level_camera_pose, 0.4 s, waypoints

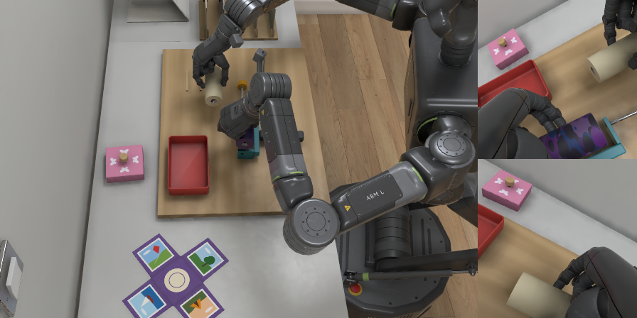R -26 1058 985, 17 97 -20, -99 17 -2, 23, tips 15 20 124, 15 72 125, 7 43 65, -10 40 58, -21 40 53. L 55 1060 845, 28 92 26, 96 -30 1, 37, tips 15 -21 124, 24 -73 125, 7 -74 125, -10 -41 57, -22 -40 52. Camera 1160, 3 82 57, 100 -4 0
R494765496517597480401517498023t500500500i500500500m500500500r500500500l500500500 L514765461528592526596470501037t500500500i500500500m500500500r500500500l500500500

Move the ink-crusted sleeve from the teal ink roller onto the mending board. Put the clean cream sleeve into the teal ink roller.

R507764475539591485408540503008t502525493i504473492m500501498r500501499l500501499 L515764441515595526599485501023t502475493i498512497m499513496r500499499l500499499
